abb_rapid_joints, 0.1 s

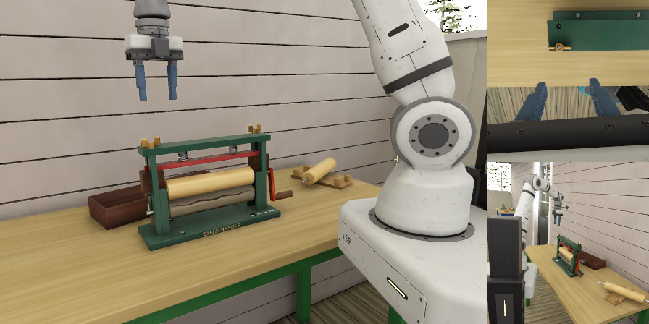R joints 31 19 90 0 71 34, 513 -272 360, 0 0 -100, -91 -42 0, 56. Torso joints 511. Base. Camera 448 494 390, -15 -96 -24, -99 16 -2
MoveAbsJ [31.1,18.9,90.0,0.2,71.0,33.8], vmax, fine, tool0;
g_MoveTo 56.1;
Set_torso [510.6];
Set_base [0.0,0.0,0.0];

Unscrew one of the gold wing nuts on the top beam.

MoveAbsJ [33.0,21.6,85.5,0.2,72.7,36.3], vmax, fine, tool0;
